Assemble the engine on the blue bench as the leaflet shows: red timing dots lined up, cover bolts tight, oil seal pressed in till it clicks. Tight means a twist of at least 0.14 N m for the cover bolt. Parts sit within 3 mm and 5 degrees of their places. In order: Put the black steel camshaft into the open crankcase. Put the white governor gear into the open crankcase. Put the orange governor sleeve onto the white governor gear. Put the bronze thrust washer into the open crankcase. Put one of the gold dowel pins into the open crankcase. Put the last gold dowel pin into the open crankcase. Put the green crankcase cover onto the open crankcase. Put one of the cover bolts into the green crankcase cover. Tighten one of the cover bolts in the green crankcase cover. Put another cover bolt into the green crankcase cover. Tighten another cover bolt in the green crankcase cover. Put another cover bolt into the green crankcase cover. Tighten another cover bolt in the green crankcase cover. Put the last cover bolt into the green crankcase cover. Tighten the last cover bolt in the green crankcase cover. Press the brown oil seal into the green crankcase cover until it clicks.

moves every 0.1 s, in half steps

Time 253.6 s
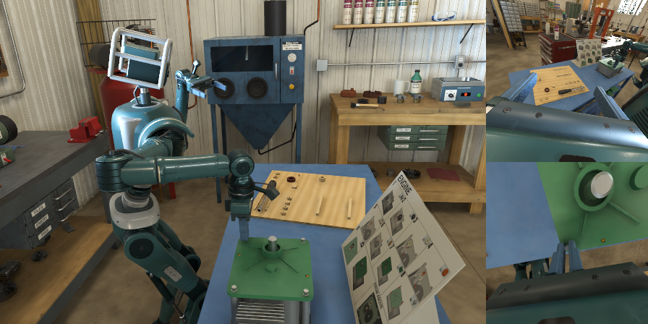C522 R496642460501600500479500402009e422584447 L467576641572525435431512428110e409634692

R496500502502612501500e499490502
R496500502502610501500
R498500503503610499500e499492502
R498500503503612499500
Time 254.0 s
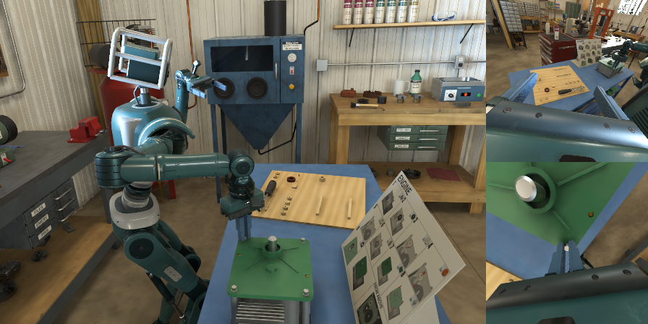C522 R496642460501600500414500449009e422582447 L467576641572525435431512428110e409634692

R498500503504612501500e503490502
R498500503504612501500
R498500503503610499500e501490503
R498500503503610499500
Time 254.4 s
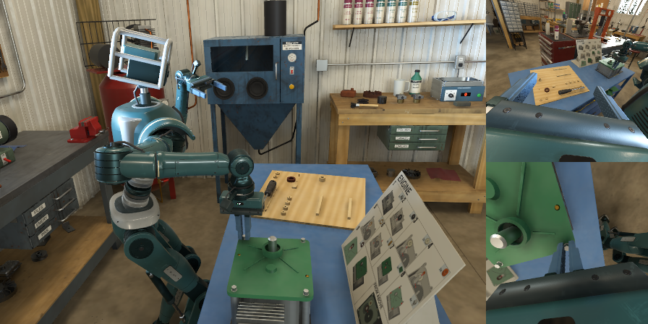C522 R496642460501600500404501529009e422579448 L467576641572525435431512428110e409634692

R499500502503604499510e503492502
R501500503502566501507
R501500503502524501500
hold
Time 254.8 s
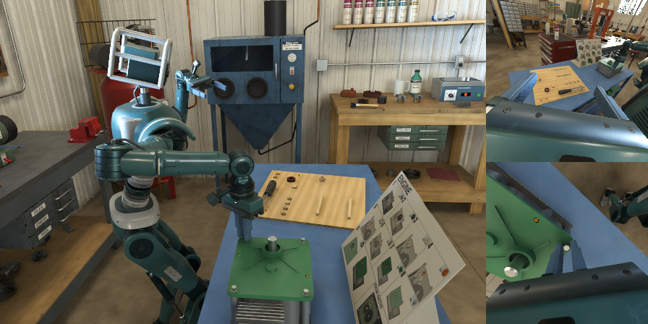C522 R496642460500600500430500571016e422578448 L467576642572525435431512428110e409634692

R500500500500492500500
R500500500500456500500
R500500500498414499500
R500500500498394499500e495518497
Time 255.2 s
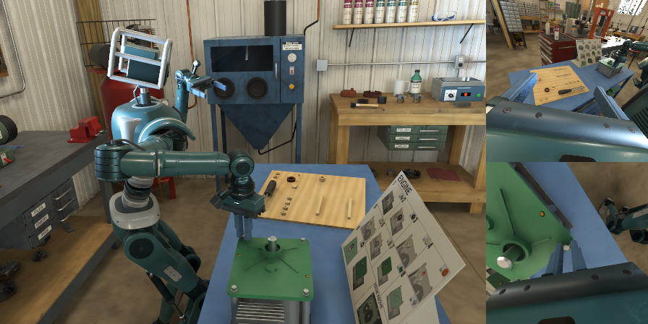C522 R496642460500600500411500545016e422578448 L467576641572525435431512428110e409634692

R500500500498392499500
R500500500499392502500
R498500499497392501500e501512498
R500500500498390499500
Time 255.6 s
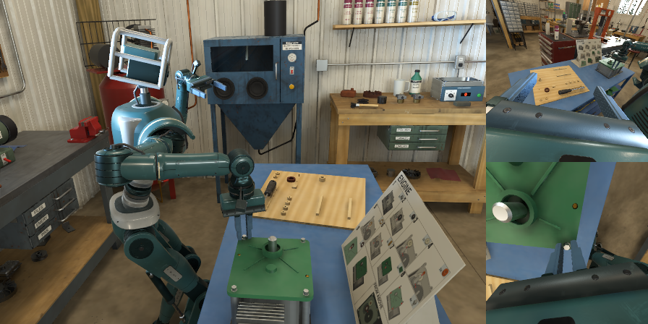C522 R496642460500600500405500468016e422582447 L467576641572525435431512428110e409634692

R500500500498390499500
R500500500497392501500e499512497
R500500500497392501500
R500500500500392500500e501512498
